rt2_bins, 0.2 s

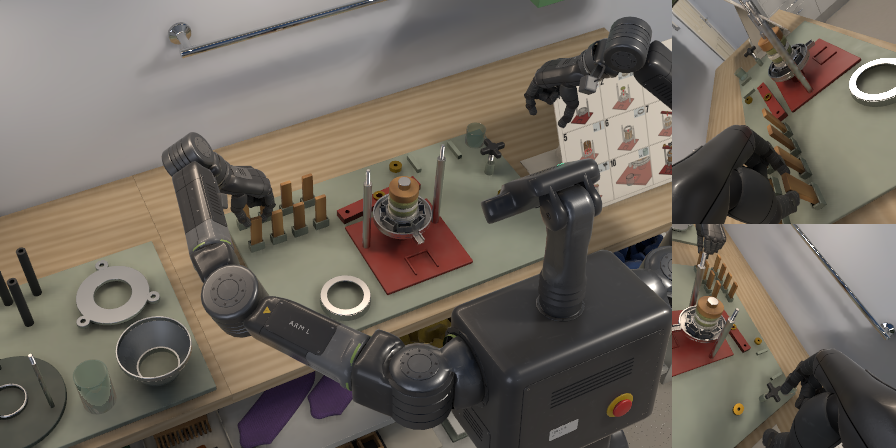R 460 -261 283, 0 0 -100, 87 50 0, 27, tips 15 17 124, 15 76 125, 7 43 74, -10 40 66, -22 39 60. L 613 275 96, 0 0 -100, -1 100 0, 7, tips 15 -33 124, 15 -65 125, 7 -45 64, -10 -41 58, -22 -41 52. Base. Camera -571 635 1434, 61 -28 -74, -42 -91 -1

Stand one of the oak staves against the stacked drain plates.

0 128 128 129 128 128 128 183 128 128 128 128 128 128 128 128 128 128 128 128 128 128 128 128 129 128 128 128 128 255 128 128 128 128 128 128 128 128 128 128 128 128 128 128 128 128 128 128
